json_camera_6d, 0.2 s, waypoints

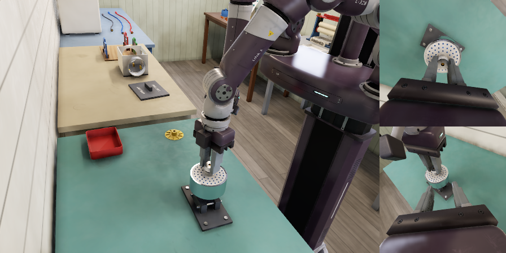R 69 -3 821, -30 88 -37, -94 -22 24, 46. L 53 100 743, -6 85 53, 66 43 -62, 27. Base. Camera 620, 6 -85 -52
{"right": {"position": [0.069, -0.003, 0.821], "rotation": [-0.131, -0.420, -0.898, -0.945, -0.222, 0.242], "gripper": 0.046}, "left": {"position": [0.053, 0.100, 0.743], "rotation": [0.747, -0.316, 0.585, 0.663, 0.427, -0.616], "gripper": 0.027}, "base": [0.000, 0.000, 0.000]}

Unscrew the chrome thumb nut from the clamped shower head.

{"right": {"position": [0.069, -0.003, 0.822], "rotation": [-0.131, -0.419, -0.898, -0.945, -0.222, 0.242], "gripper": 0.046}, "left": {"position": [0.053, 0.100, 0.742], "rotation": [0.357, -0.476, 0.804, 0.933, 0.223, -0.282], "gripper": 0.001}, "base": [0.000, 0.000, 0.000]}
